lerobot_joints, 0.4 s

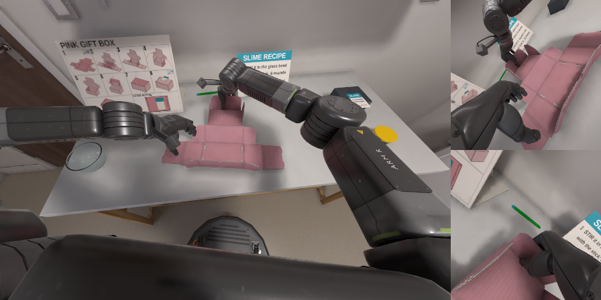R joints 84 0 -85 53 59 -62 42, 626 75 843, -11 -1 -99, 95 29 -10, 0, tips 18 46 122, 23 58 126, 3 54 126, -13 52 122, -27 50 109. L joints 104 66 -109 139 52 -58 61, 384 183 896, 0 0 -100, -92 40 -1, 79, tips 16 0 124, 21 -94 125, 4 -93 125, -12 -93 121, -27 -95 107. Torso joints 249. Base. Head 6 54. Camera 103 10 1323, 52 6 -85, 10 -99 -1
{"right_j1.pos": 83.6, "right_j2.pos": -0.4, "right_j3.pos": -85.0, "right_j4.pos": 53.2, "right_j5.pos": 59.0, "right_j6.pos": -62.4, "right_j7.pos": 42.0, "right_grip.pos": 0, "right_thumb_x.pos": 18.1, "right_thumb_y.pos": 45.6, "right_thumb_z.pos": 122.3, "right_index_x.pos": 22.5, "right_index_y.pos": 58.3, "right_index_z.pos": 125.7, "right_middle_x.pos": 2.8, "right_middle_y.pos": 53.8, "right_middle_z.pos": 126.2, "right_ring_x.pos": -13.0, "right_ring_y.pos": 51.7, "right_ring_z.pos": 121.6, "right_little_x.pos": -27.4, "right_little_y.pos": 49.6, "right_little_z.pos": 108.9, "left_j1.pos": 103.8, "left_j2.pos": 66.1, "left_j3.pos": -108.8, "left_j4.pos": 138.6, "left_j5.pos": 52.2, "left_j6.pos": -58.2, "left_j7.pos": 60.6, "left_grip.pos": 82, "left_thumb_x.pos": 15.6, "left_thumb_y.pos": 0.5, "left_thumb_z.pos": 123.9, "left_index_x.pos": 21.3, "left_index_y.pos": -93.8, "left_index_z.pos": 125.4, "left_middle_x.pos": 3.7, "left_middle_y.pos": -93.0, "left_middle_z.pos": 125.0, "left_ring_x.pos": -12.2, "left_ring_y.pos": -93.4, "left_ring_z.pos": 121.5, "left_little_x.pos": -27.3, "left_little_y.pos": -94.7, "left_little_z.pos": 107.0, "t1.pos": 249.2, "forward.pos": 0.0, "left.pos": 0.0, "turn_left.pos": 0.0, "pan.pos": 5.9, "tilt.pos": 53.7}

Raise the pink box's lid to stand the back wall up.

{"right_j1.pos": 83.6, "right_j2.pos": -1.1, "right_j3.pos": -85.0, "right_j4.pos": 51.9, "right_j5.pos": 59.0, "right_j6.pos": -62.1, "right_j7.pos": 41.5, "right_grip.pos": 0, "right_thumb_x.pos": 17.1, "right_thumb_y.pos": 73.6, "right_thumb_z.pos": 105.3, "right_index_x.pos": 20.3, "right_index_y.pos": 40.8, "right_index_z.pos": 118.1, "right_middle_x.pos": 4.7, "right_middle_y.pos": 43.7, "right_middle_z.pos": 121.4, "right_ring_x.pos": -12.8, "right_ring_y.pos": 50.4, "right_ring_z.pos": 121.1, "right_little_x.pos": -26.8, "right_little_y.pos": 49.2, "right_little_z.pos": 108.5, "left_j1.pos": 95.7, "left_j2.pos": 62.2, "left_j3.pos": -108.8, "left_j4.pos": 139.9, "left_j5.pos": 38.5, "left_j6.pos": -71.7, "left_j7.pos": 84.9, "left_grip.pos": 82, "left_thumb_x.pos": 15.5, "left_thumb_y.pos": 0.3, "left_thumb_z.pos": 123.9, "left_index_x.pos": 21.0, "left_index_y.pos": -94.0, "left_index_z.pos": 125.4, "left_middle_x.pos": 3.7, "left_middle_y.pos": -93.1, "left_middle_z.pos": 125.0, "left_ring_x.pos": -12.2, "left_ring_y.pos": -93.6, "left_ring_z.pos": 121.5, "left_little_x.pos": -27.2, "left_little_y.pos": -94.8, "left_little_z.pos": 107.0, "t1.pos": 249.1, "forward.pos": 0.0, "left.pos": 0.1, "turn_left.pos": 0.0, "pan.pos": 5.9, "tilt.pos": 53.7}
